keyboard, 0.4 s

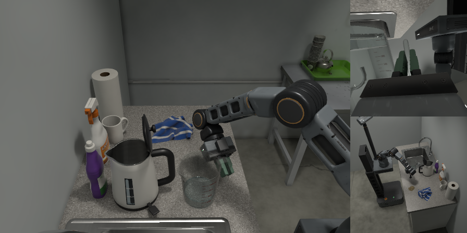R 164 656 606, 30 49 -82, 93 1 36, 10. Camera 784, 0 59 81, 100 0 0

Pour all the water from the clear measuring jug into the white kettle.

> a40 r33 s68 e14 x10
